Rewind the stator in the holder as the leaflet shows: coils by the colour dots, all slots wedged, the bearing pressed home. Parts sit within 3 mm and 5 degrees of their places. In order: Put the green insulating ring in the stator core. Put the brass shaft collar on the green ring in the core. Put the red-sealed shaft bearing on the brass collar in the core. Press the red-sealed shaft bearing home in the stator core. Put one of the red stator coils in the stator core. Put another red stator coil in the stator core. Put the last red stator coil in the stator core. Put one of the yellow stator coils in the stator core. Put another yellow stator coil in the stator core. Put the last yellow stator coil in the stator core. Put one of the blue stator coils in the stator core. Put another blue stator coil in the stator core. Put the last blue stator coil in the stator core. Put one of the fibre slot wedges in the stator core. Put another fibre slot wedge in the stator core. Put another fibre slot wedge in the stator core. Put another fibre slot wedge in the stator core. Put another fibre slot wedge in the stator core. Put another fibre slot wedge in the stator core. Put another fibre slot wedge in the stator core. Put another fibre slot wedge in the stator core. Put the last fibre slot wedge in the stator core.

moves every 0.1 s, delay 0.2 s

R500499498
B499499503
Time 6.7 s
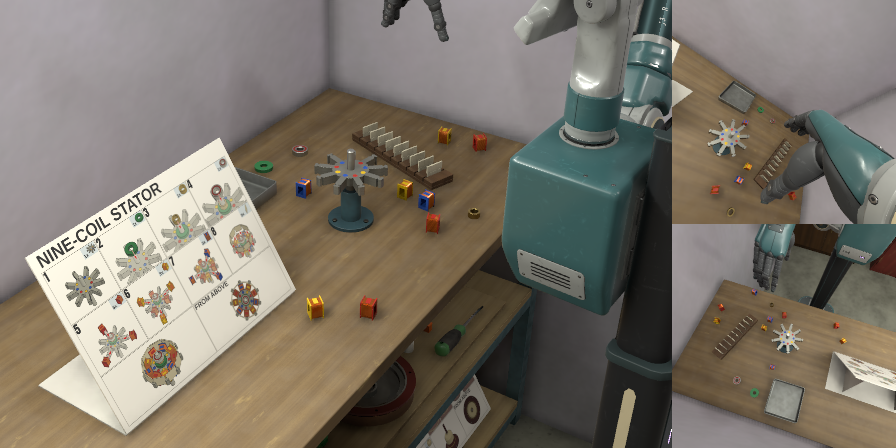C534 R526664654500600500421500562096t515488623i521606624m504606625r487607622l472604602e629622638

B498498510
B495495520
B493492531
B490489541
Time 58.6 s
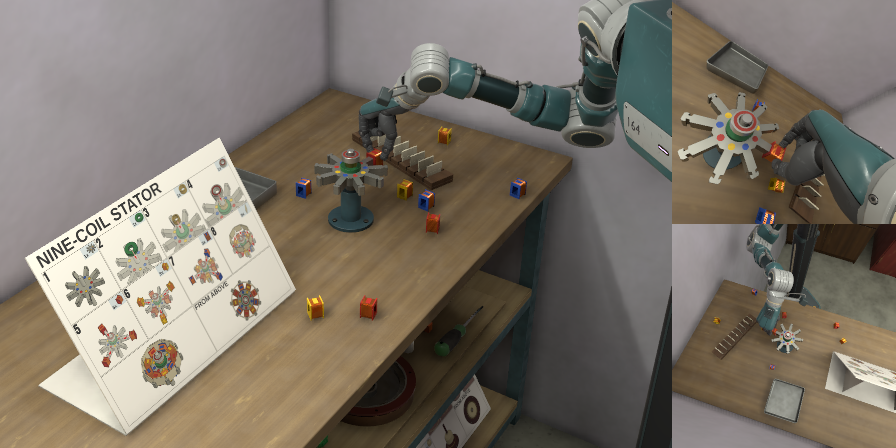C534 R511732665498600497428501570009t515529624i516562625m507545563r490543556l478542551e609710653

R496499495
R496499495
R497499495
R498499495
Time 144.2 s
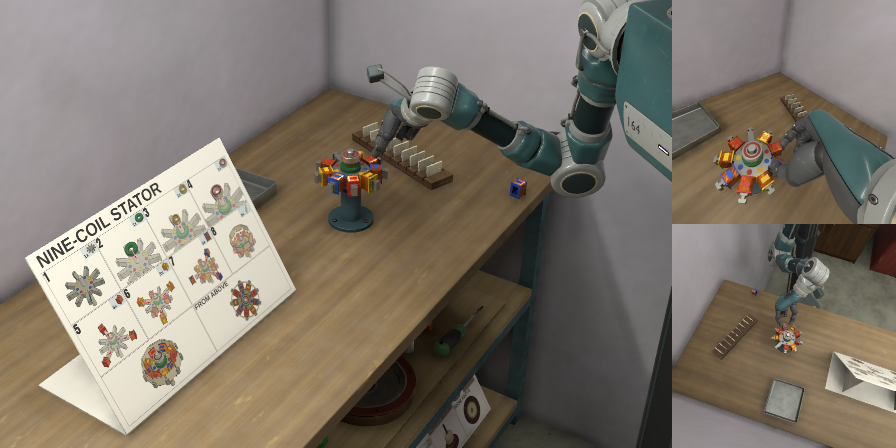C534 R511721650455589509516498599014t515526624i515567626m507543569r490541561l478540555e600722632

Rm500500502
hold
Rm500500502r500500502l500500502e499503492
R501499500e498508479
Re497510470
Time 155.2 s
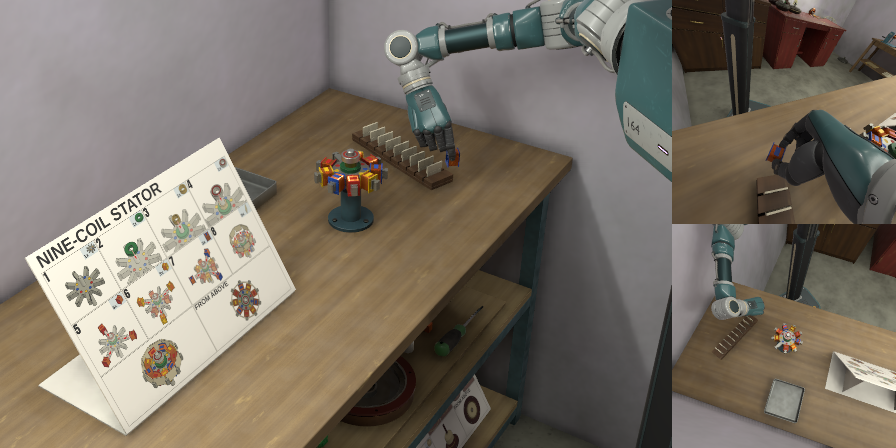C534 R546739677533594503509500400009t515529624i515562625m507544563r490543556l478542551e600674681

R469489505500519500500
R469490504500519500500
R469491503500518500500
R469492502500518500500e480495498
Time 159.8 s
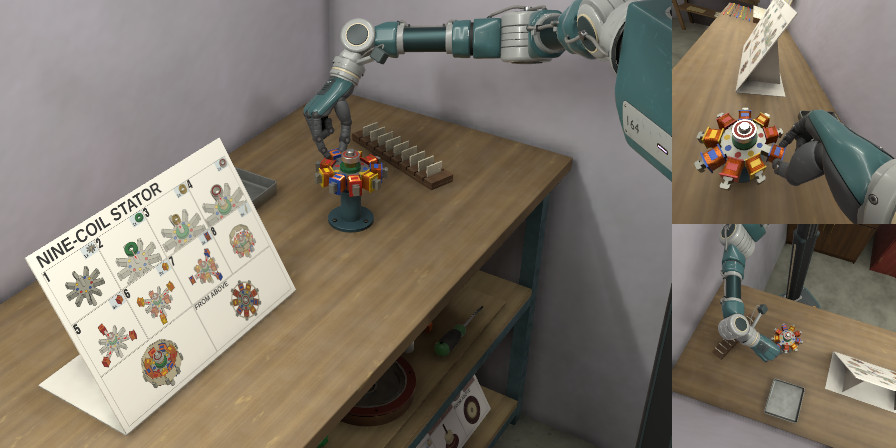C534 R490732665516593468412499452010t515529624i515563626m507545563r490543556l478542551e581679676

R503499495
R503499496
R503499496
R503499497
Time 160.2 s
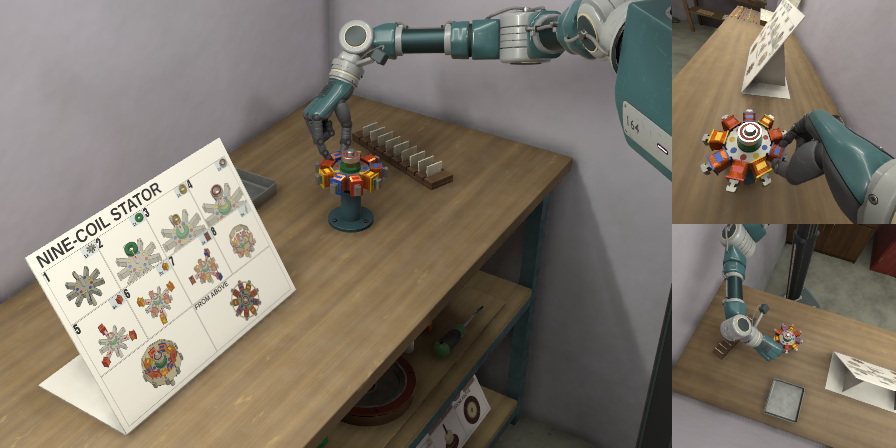C534 R490732663518593468414499448010t516529624i516563626m507545563r490543556l478542551e581680675

hold
R502499498
hold
hold
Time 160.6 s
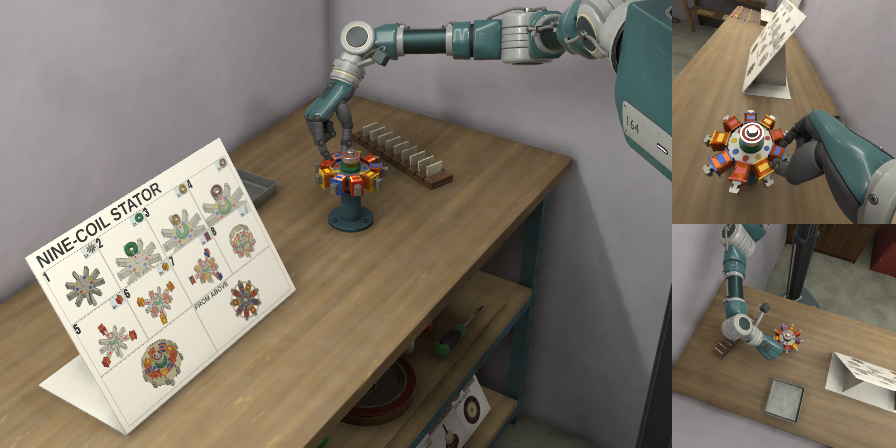C534 R491732662517593468414498448010t515529624i516563626m507545563r490543556l478542551e582680675

R502498498t502511497i501489497
Rt501505499i501495499
R502498498t500499500i500501500
R502497498
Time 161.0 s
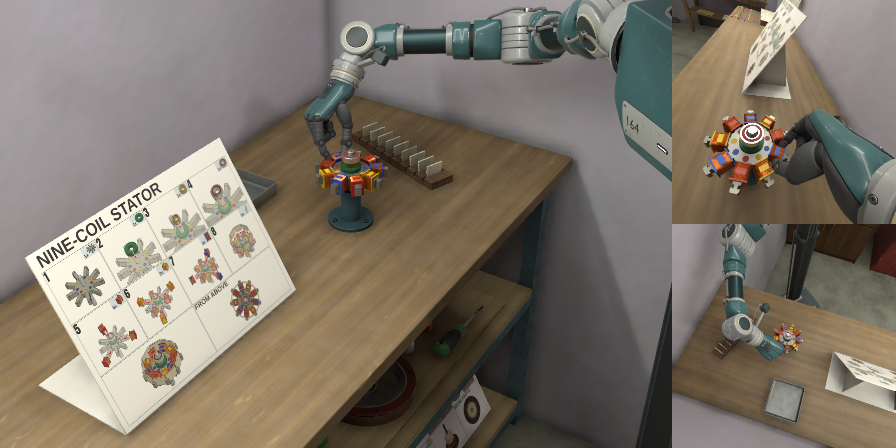C534 R491732662517593468414499448010t515529624i515563626m507545563r490543556l478542551e582680675

R502495498t501498500i500502500
R502491498t501498500i500502500
R502486498t502498500
R503484499500501500500t502501500i500497499m500498511r500497510l501497509
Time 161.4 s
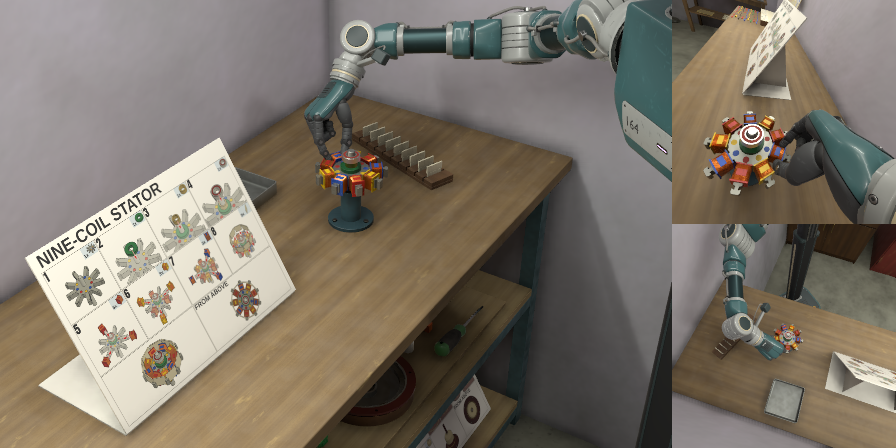C534 R491731662518593468414499448011t513529624i515564626m507545563r490543556l478542551e582680676

R507487503501504501500t501508499i501491498m500498510r500497509l501497508
R511492508502508501500t501513497i502486496m500499504r500499504l500499503
R517496512503513501500t500502501i500499501m499500503r500500503l500500502
R521497514503517501500t500498501i500503501r500500502
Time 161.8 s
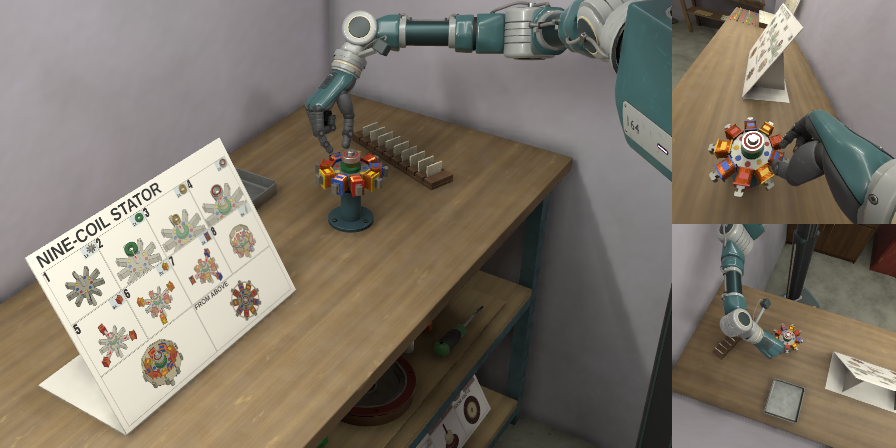C534 R492726662516593469413498450008t515530624i515562625m507543571r490540563l479539557e584678677

R523498516504519502500t500502500i500499500m500500501r500500501l500500501
R523498517505519501500t500499500i500501500m500501501r500500501l500500501
R523499517505519501500t500504499i500496499m500501500r500500499l501500500
R523499517505519500500t499498501i499504501m500500501r500500501l500500501e534501497
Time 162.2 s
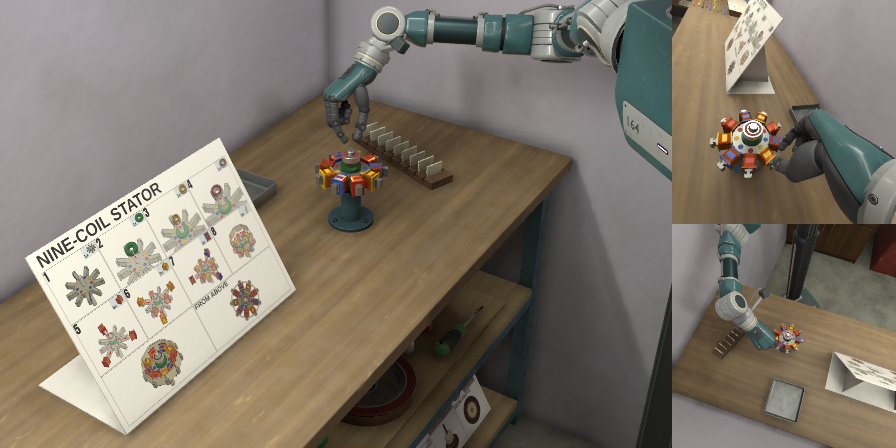C534 R499725668508595470404499471001t515534624i516558624m506543573r490540565l479539559e598680677

R523500516505519500500
R522501516505519500500
R522503516505519499500
R521504516505519499500e522511488
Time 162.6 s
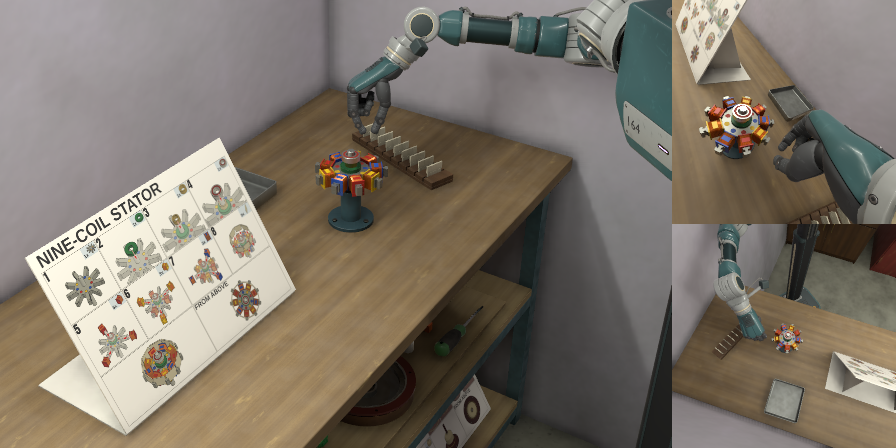C534 R508725676499597476400499499002t515534624i516559625m506544574r490540566l478539559e614682676

R520506515505519499500e519519483
R520508515505519498500e516518483
R520510515504519498500e514512487
R519512514504519498500
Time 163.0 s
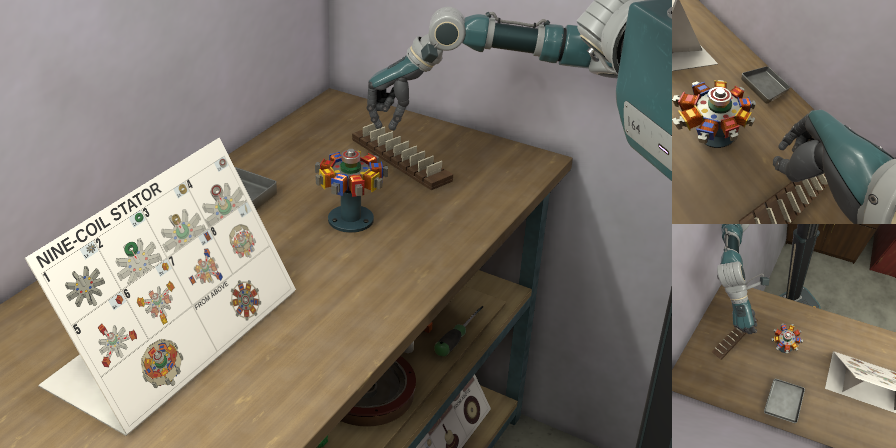C534 R517727683495599484404499526003t515533624i516560625m506543574r490540566l478539560e624686670

R518515513504519497500
R516516513505519497500
R515518512504519496500
R514518512504519496500
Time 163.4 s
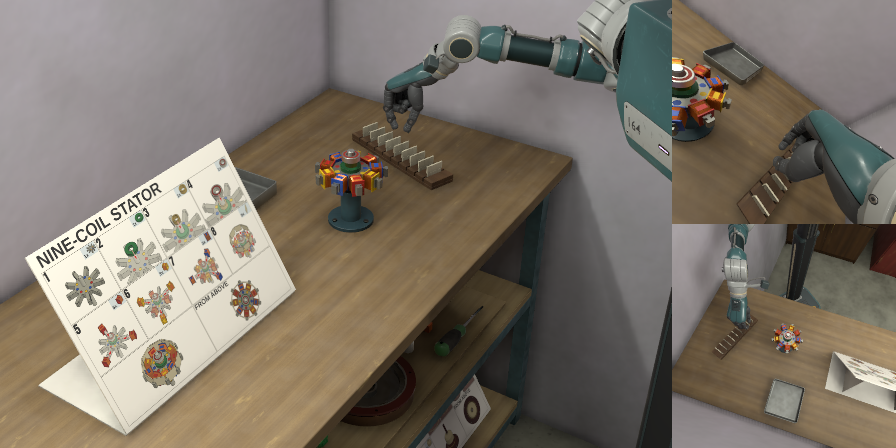C534 R525732690494599491415500552003t515533624i516560625m506543574r490540566l478539560e630691665

R514519511504518496500
R512518510503517497500
R509519506502512497500
R505517503501507498500
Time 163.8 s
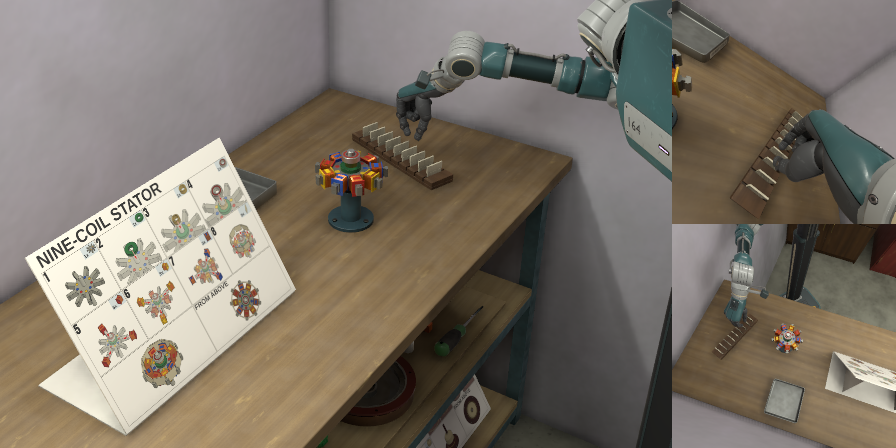C534 R531739696498600498432500573003t515533624i516560625m506543574r490540566l478539560e631697659

R503511501
hold
hold
hold
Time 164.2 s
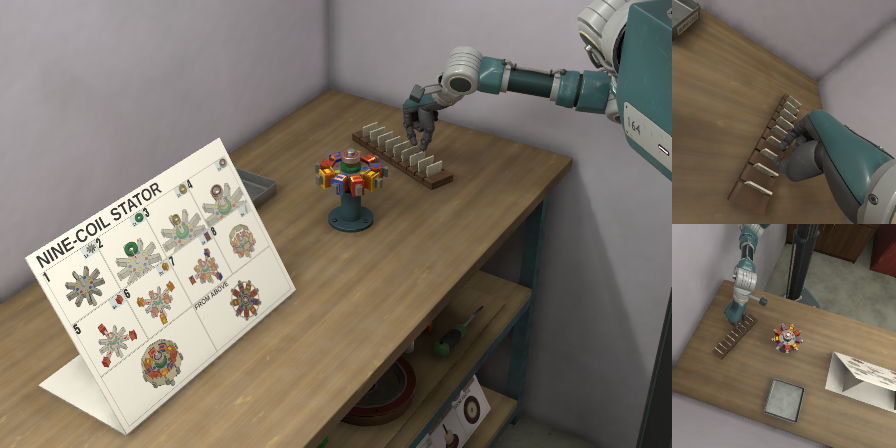C534 R534746698501600499442501581003t515533624i516560625m506543574r490540566l478539560e630701656

hold
hold
R498500499
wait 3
R500506499
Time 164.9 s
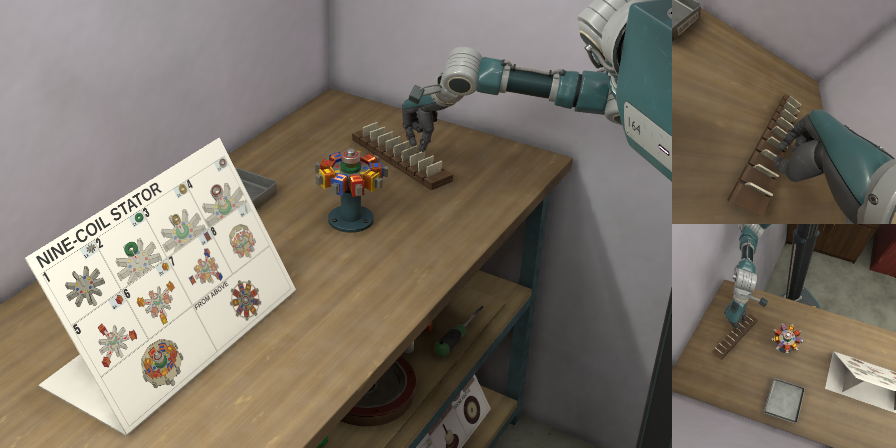C534 R534746698500600499441501581003t515533624i516560625m506543574r490540566l478539560e629701656

R501512499t500503500i500499500
R501514499t500505500i500497500
R500510499t500505500
R500506499t500505500i500497500
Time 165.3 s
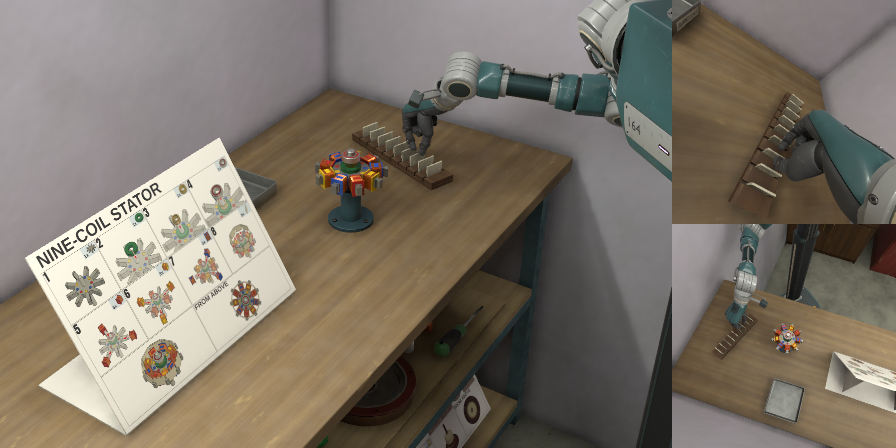C534 R534750698501600499441501581002t515535624i516559625m506543574r490540566l478539560e629702655

Rt500504500i500497500
Rt500504500i500496500
Rt500502500i500498500
Rt501504499i501497499r500500499l501500499
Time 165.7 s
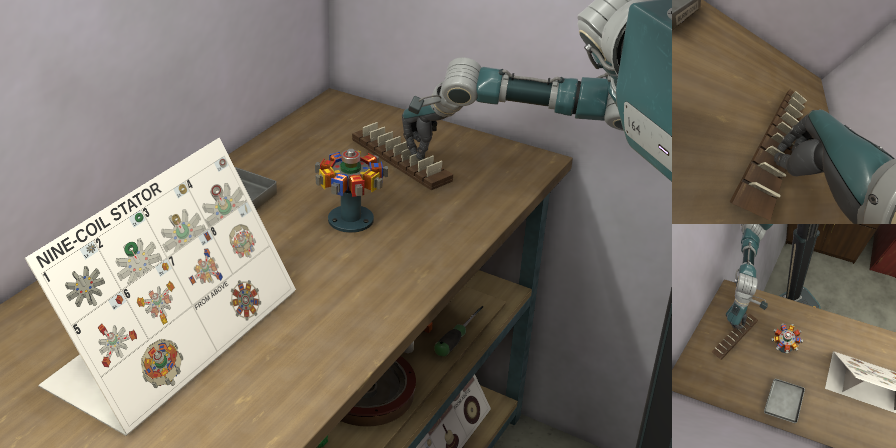C534 R534752698501600500441501581000t515540625i516556625m506543574r490540566l478539560e629703654

Rt501508497i501494497m500500497r500500497l501500497
hold
Ri501493498m500500497r500500497l501500497
R500498498m500500497r500500497l500500498
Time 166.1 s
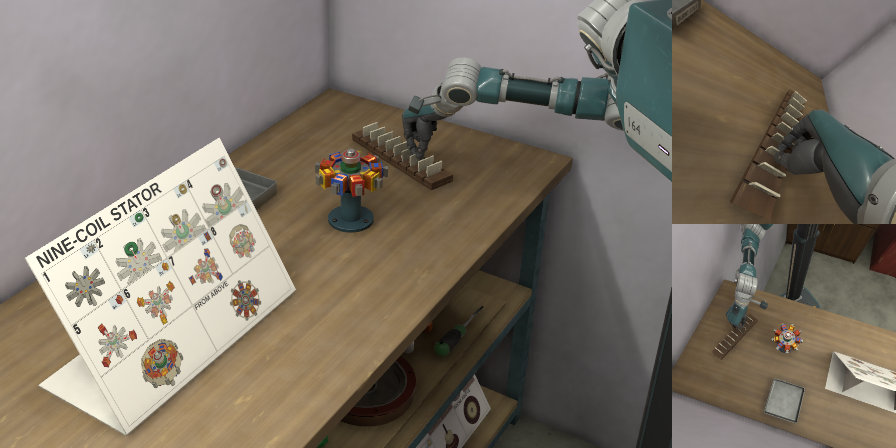C534 R534752698501600499441501581000t515542624i516555625m506543572r490540564l479539558e629703654

R499490498500499500500m500500497r500500497l500500498
R499480496501498500500m500500497r500500497l500500498
R496469489501495500500e502488511
R493462480501491500500m500500497r500501498l500501498
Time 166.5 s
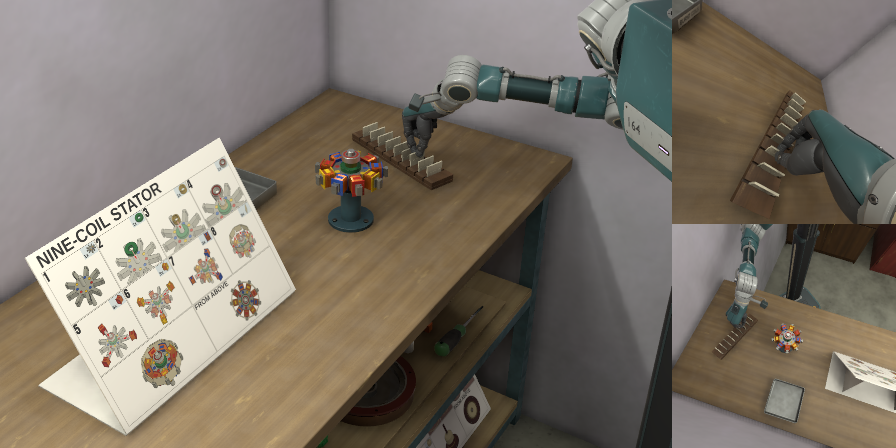C534 R534749698500600499441501580000t515542624i516555625m506544569r490540561l479539555e629702655

R490458473500488501500
R489459469500487501500
R487462464501487501500m500501498r499501499l500501499
R486468459501487501500
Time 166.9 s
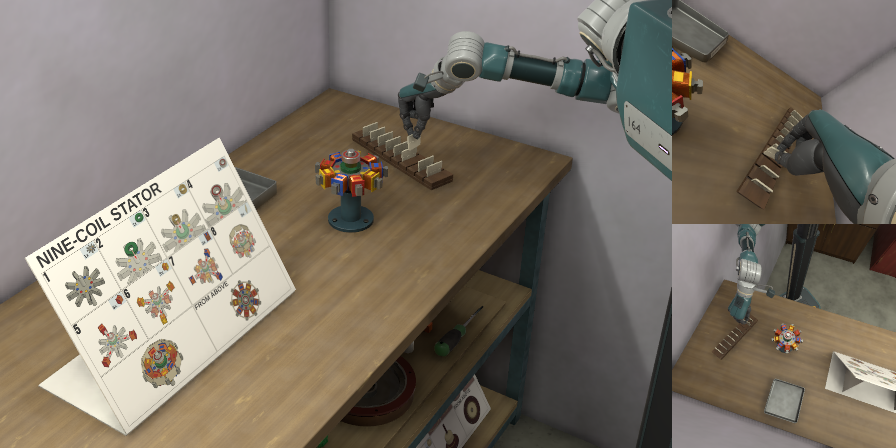C534 R531734689499600501431499572000t515542624i516555625m506544566r490541559l479540553e630697659

R484476454500487500500e487493512
R483483451500487500500e483495511
R482491450500488501500e481499509
R482497449500488501500
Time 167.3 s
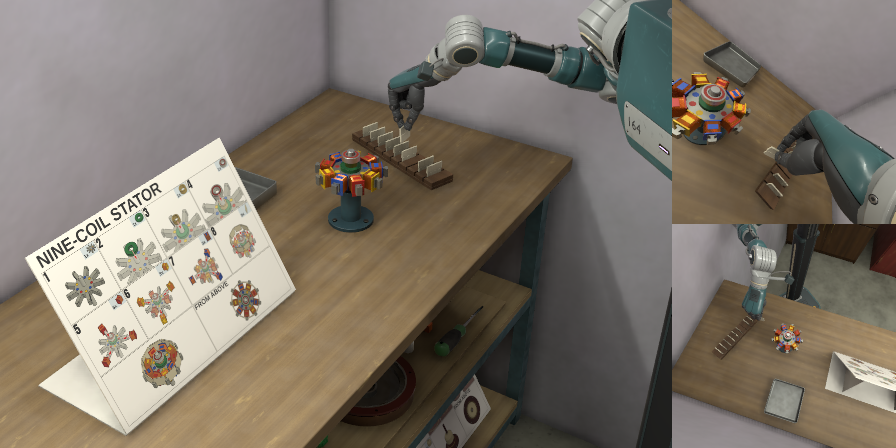C534 R524722672498600502418498558000t515542624i516555625m506545564r490542558l478541552e627694663

R483500452500488501500
R485502457500489501500
R489506469500492501500
R493508481
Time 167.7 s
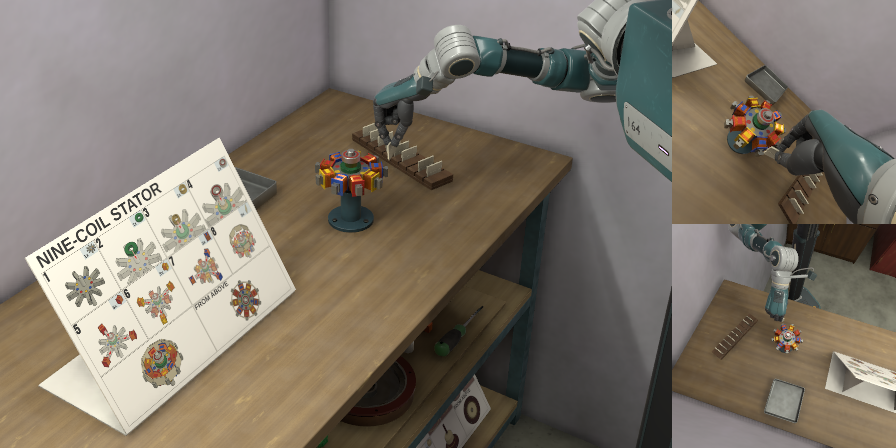C534 R517720652497600502410496543000t515542624i516555625m506545564r490542558l478541552e618694666

R497506491499499500500
hold
hold
hold
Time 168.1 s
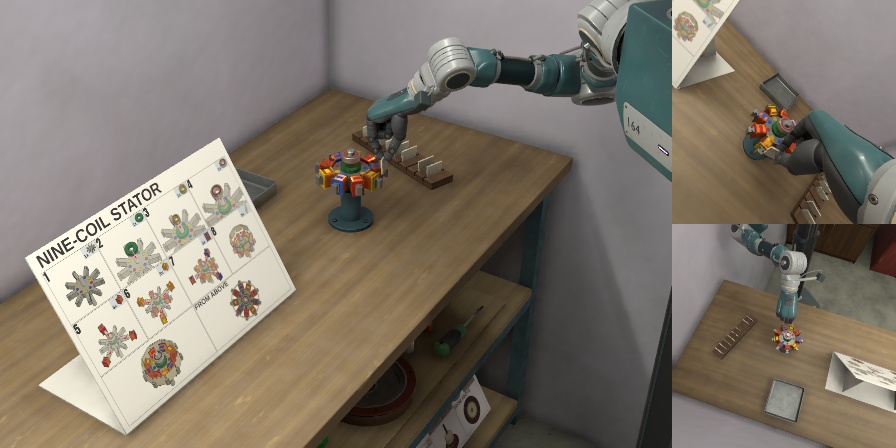C534 R514723645496600502408496538000t515542624i516555625m506545564r490542558l478541552e613696667

hold
hold
R501500499
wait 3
R500500500501499501500
R499501500502499503500
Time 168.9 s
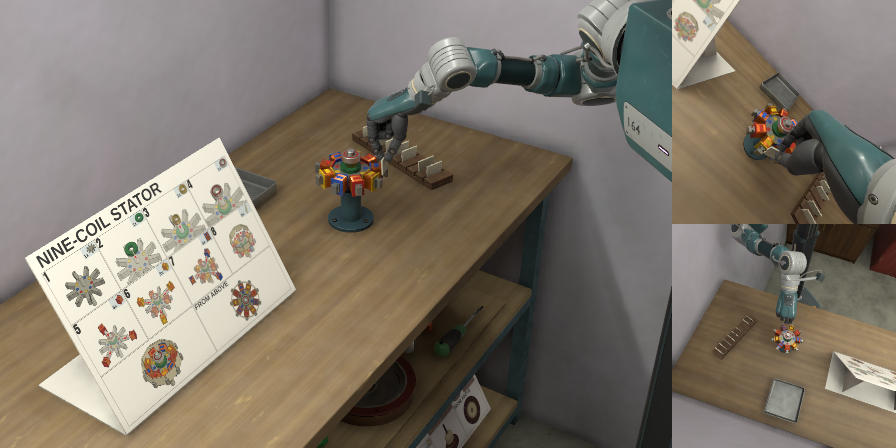C534 R514723646496600501408496538000t515542624i516555625m506545564r490542558l478541552e613696666

R499501499502500503500
R499501499
R499501499500500501500
R499502500
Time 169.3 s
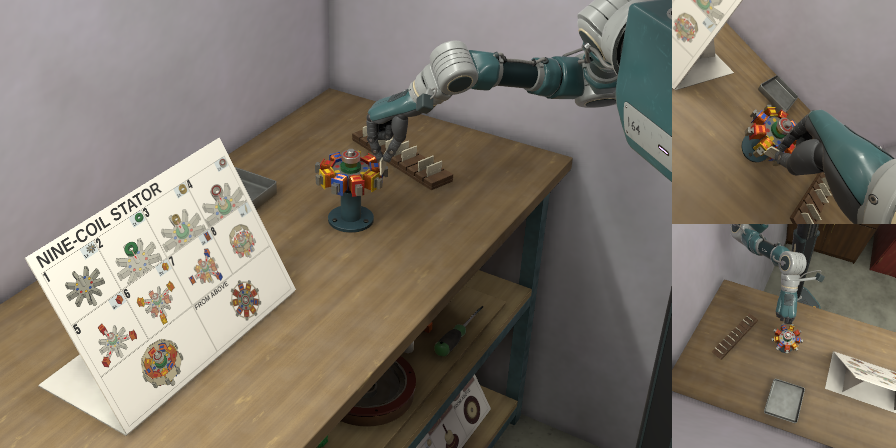C534 R513723646493600503408492537000t515542624i516555625m506545564r490542558l478541552e615696666

hold
R500501499
R500502499
R500503499
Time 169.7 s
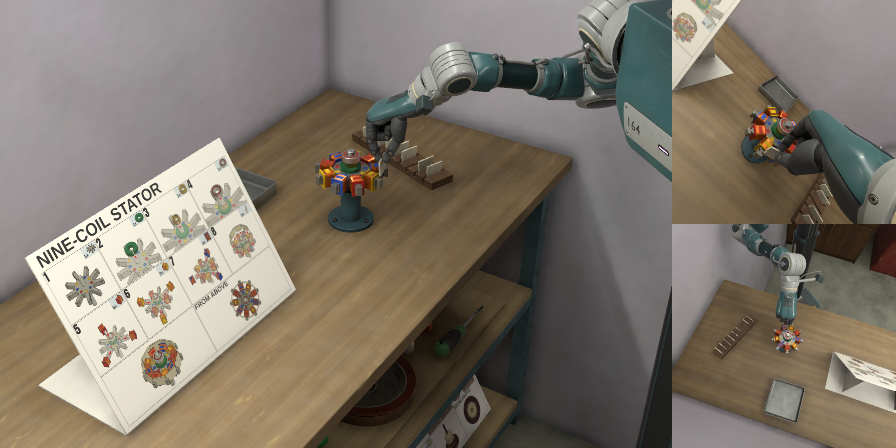C534 R513724646493600503408492537000t515542624i516555625m506545564r490542558l478541552e615697665

R501504499
R501505498
R500506498
R500505499
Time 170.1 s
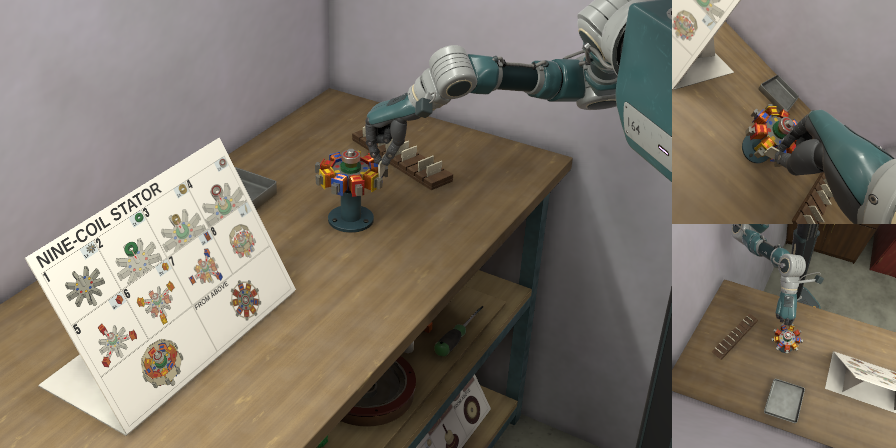C534 R513726646493600503408492537000t515542624i516555625m506545564r490542558l478541552e615697665

R500505499
R501504499
R501503499e501498501
R501502499e501497502
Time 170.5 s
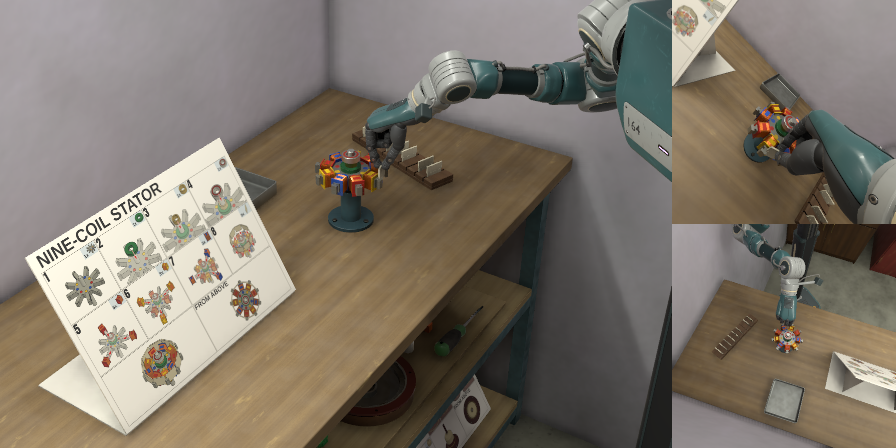C534 R513728646493600503408492537000t515542624i516555625m506545564r490542558l478541552e616698664

R500501499
hold
hold
hold
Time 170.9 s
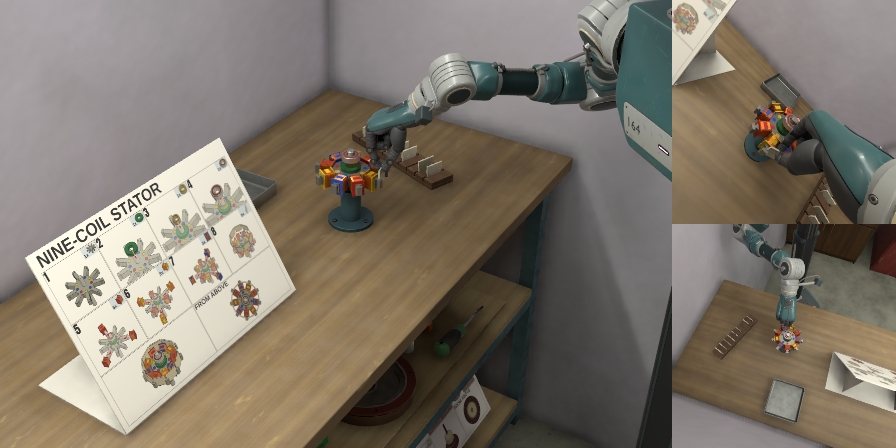C534 R513729646493600503408492537000t515542624i516555625m506545564r490542558l478541552e616697665

Rt501503499i501496499
R501499499t501500500i500499500
R501498499t500499500i500501500
R501498499t500499500i500502500
R500496499t500498500i500503500
R500493499t500497500
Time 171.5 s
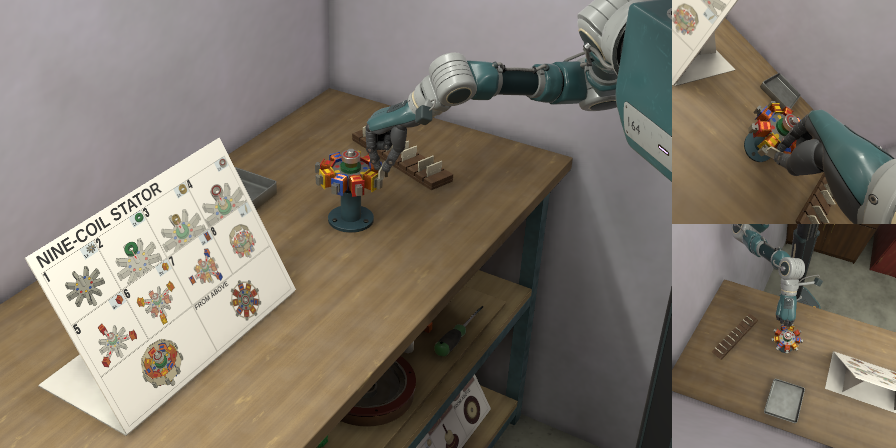C534 R513729646493600503408492537000t515540624i516556626m506545564r490542558l478541552e616697665

R500489499t500494500i499504500m500500502r500500502l500499502
R501488500i499502500m500501504l500499504
R505491507498502500500m500499506r500499506l500499503
R510497517497505500500m500500504
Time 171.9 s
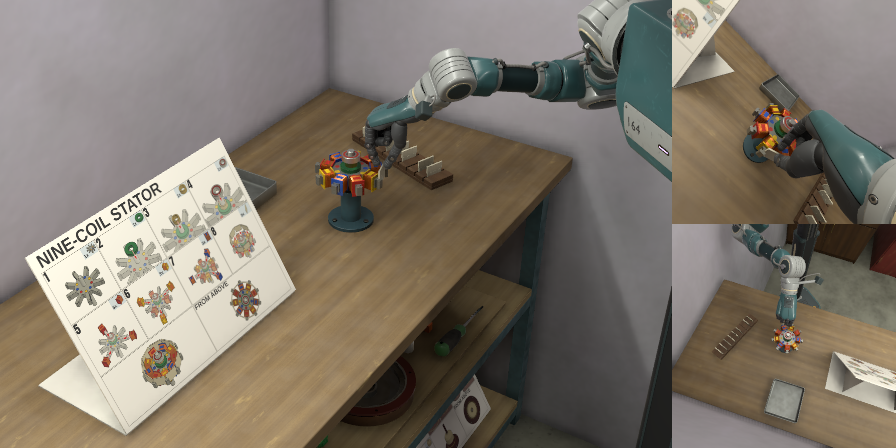C534 R513726646493600503408492537000t515537624i516559626m506545565r490542558l478541552e615697665

R516505528495509501500r500499505l501500502
R520510537494512502500m500500502r500500502
R523513541493514502500r500500502
R523514542493514502500m500500502l500500502
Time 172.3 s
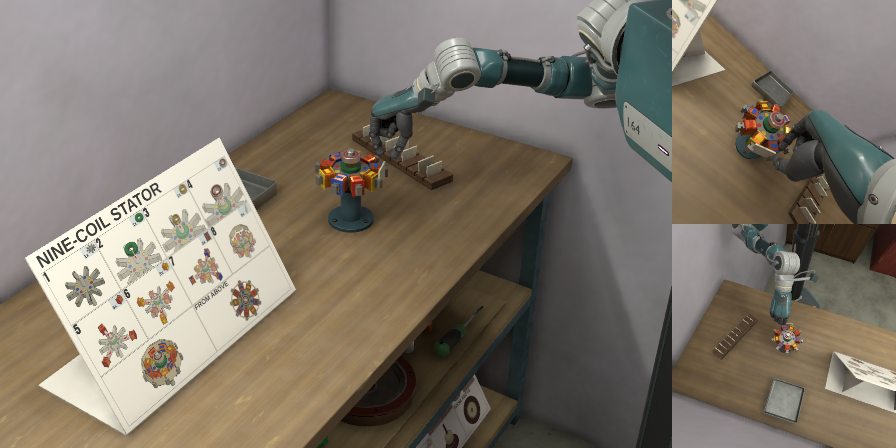C534 R516725652492600499410493544004t515534624i516560626m507545570r490540564l478540556e621696664

R523516543493514502500m500500502e527499486
R523517542493514503500e523499487
R523519541493514504500e519501486
R522521540494514504500m500499501l501499501e515503486
